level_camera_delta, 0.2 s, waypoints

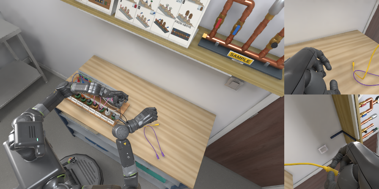R 158 810 404, 77 61 20, 39 -70 60, 1, tips 18 34 106, 18 56 108, 6 45 63, -11 43 56, -22 42 51. L -21 952 551, 50 73 -46, -68 0 -74, 13, tips 18 -27 106, 18 -67 108, 6 -43 74, -10 -40 66, -21 -39 60. Base. Camera 2035, 9 83 56, 99 -10 0

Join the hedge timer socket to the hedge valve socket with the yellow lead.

R501450509514490495499t500505498i501495497m500500500r500500500l500500500 L500500500500500500501t500500500i500500500m500500500r500500500l500500499 B500500500
